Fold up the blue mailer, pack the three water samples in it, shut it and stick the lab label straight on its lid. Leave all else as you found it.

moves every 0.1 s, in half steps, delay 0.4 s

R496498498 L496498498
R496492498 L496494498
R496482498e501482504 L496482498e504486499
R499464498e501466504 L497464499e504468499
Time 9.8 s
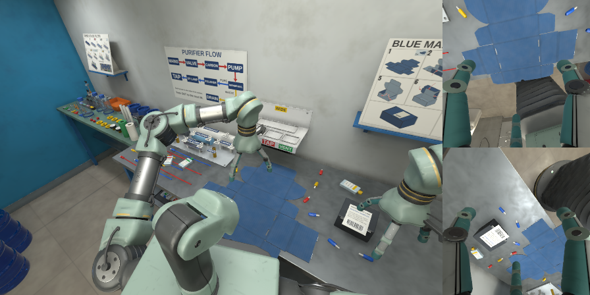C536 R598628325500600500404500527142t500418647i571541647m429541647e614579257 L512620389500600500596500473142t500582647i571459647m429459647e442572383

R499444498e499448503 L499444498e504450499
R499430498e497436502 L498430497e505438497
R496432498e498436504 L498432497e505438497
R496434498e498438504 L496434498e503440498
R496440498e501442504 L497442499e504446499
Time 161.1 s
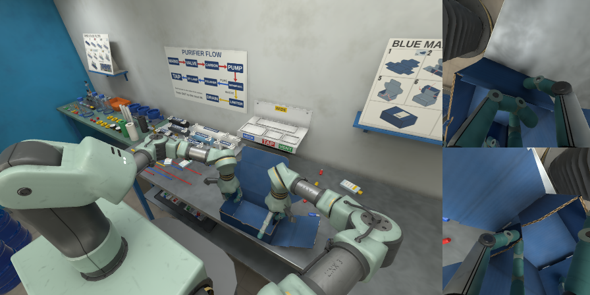C536 R539676371501600502402501520071t500498644i599560624m493509639e569604308 L494675396503600504459498591028t500524642i482510595m483485650e424607410

Lm512513494
Lt500499500
hold
Ri503498498 Lm507509496
Ri505495498
Ri506493498
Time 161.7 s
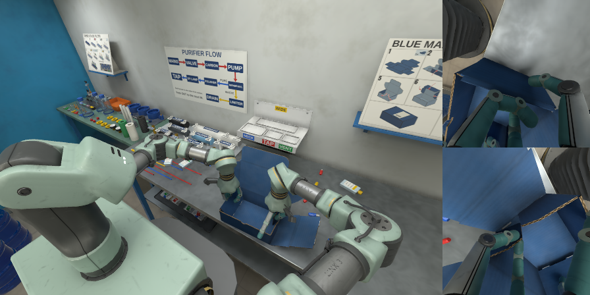C536 R539676371501600502402501520071t500498644i599560624m493509639e569604308 L494675396503600504459498591033t500531642i482510595m483485650e424607410

Ri505493498
Ri502496499
Ri499502500 Lt500500499
Lt500499498
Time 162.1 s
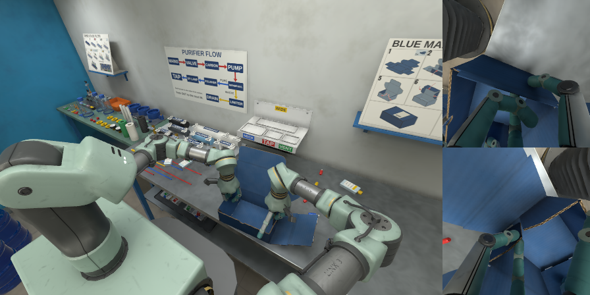C536 R539676371501600502402501521071t500498644i600558624m493510639e569604308 L494675396503600504459498591027t500531642i482510595m490491647e424608410

hold
Lt500498497
Ri497506500
Ri495508499 Lt500498497
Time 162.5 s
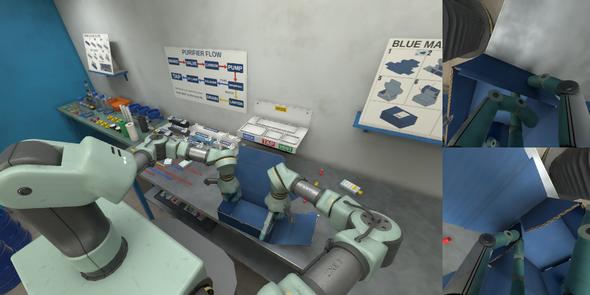C536 R539676371502600503402501520071t500498644i603552624m493510639e569604308 L494675396503600504459498591026t500531641i482510595m490493647e424608410

Ri495508499 Lt500496497m508507495
Ri496507499 Lt500495497m511509494
Ri500503498 Lt500493497
Ri503498499 Lt500491497m510508494
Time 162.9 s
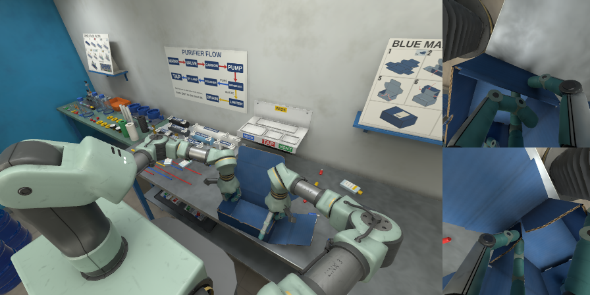C536 R539676371502600503402501520071t500498644i601557624m493510639e569604308 L494675396503600504459498591025t500530639i482510595m490494647e424608410

Lt500490496
Ri504494500 Lt500489496
Ri501495502
Ri499497503
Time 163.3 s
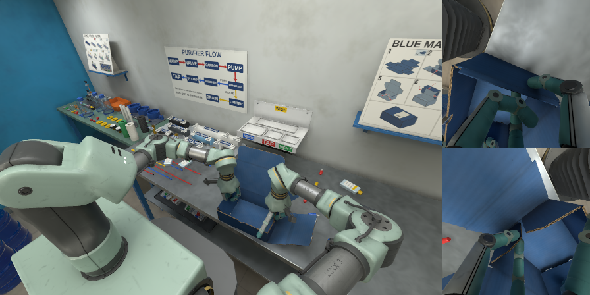C536 R539676371501600502402501520071t500498644i597563624m493510639e570604308 L494675396503600504458498591023t500530638i482510595m492495647e424608410

Ri498499502
Ri498501501
Ri497501501
hold
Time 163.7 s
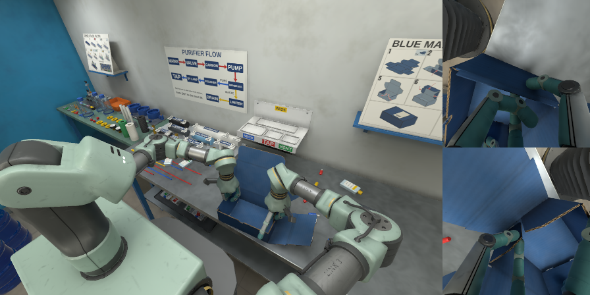C536 R539676371502600503402501520071t500498644i601557624m493510639e569604308 L494675396503600504458498591022t500527637i482510595m493493647e424608410

hold
Ri502500499 Lt500490504
Ri504500497 Lt500492505
Ri504499497
Lt500492500
Ri499500500 Lm508509494
Ri499501500
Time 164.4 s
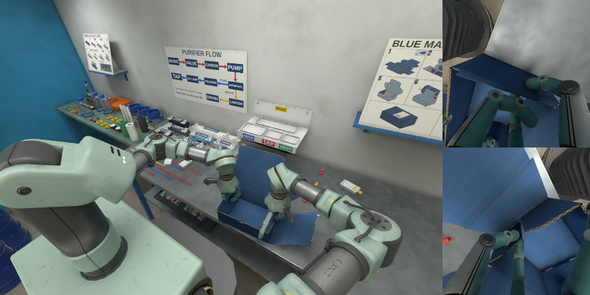C536 R539676371502600503402501520068t500498644i597557627m493510639e569604308 L494675396503600504458498591021t500526639i482510595m493493647e424608410

Lt500492497m507508495
Ri501502498
Ri502503497
Ri502504496
Ri502505496
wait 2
L499502498
Ri500496501 L497502499
Ri500494502
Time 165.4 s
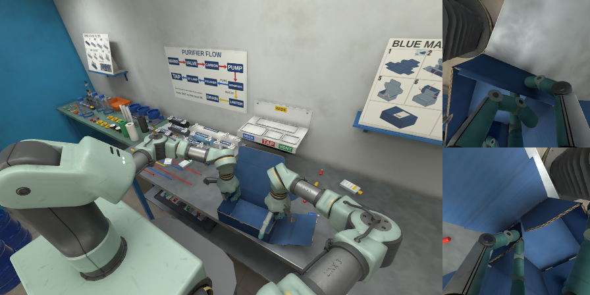C536 R539676371502600503402501520069t500498644i597558626m493510639e569604308 L494674396503600504458498591021t500525644i482510595m493493647e424607410

Ri501492502 L494502499
Ri503494500 L493502500
Ri504497498 L493502500
Ri504502497 L493502500
Lt500493499
Ri497506499 Lt500493500
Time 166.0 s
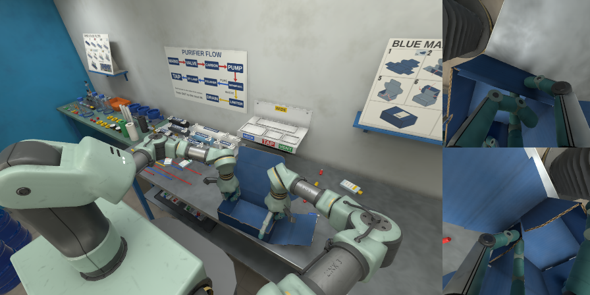C536 R539676371502600503402501520067t500498644i596554628m493510639e569604308 L494674397503600504458498591020t500524643i482510595m493493647e424607411

Ri496504501 Lt500492500
Ri497502501 Lt500492500
Lt500492500m508510494
Ri501502498 Lt500492500
